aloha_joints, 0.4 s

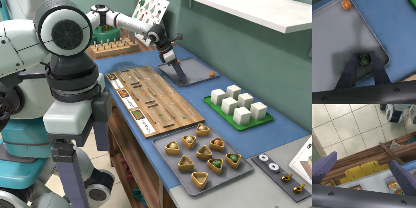R joints -5 120 31 106 -54 103 -150, 342 -376 262, 0 0 -100, 0 100 0, 128. L joints 108 82 -116 107 -110 58 42, 516 458 24, 49 8 -87, 16 -99 0, 29. Torso joints 258. Base. Camera 485 -688 616, -8 83 -55, 100 8 -1
[1.888, 1.427, -2.029, 1.876, -1.912, 1.004, 0.726, 0.22, -0.096, 2.087, 0.549, 1.847, -0.942, 1.795, -2.620, 1.00, 0.258, 0.000, 0.000, 0.000]

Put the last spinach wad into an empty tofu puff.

[1.887, 1.426, -2.029, 1.876, -1.913, 1.003, 0.726, 0.18, -0.096, 2.087, 0.549, 1.847, -0.942, 1.795, -2.620, 1.00, 0.258, 0.000, 0.000, 0.000]
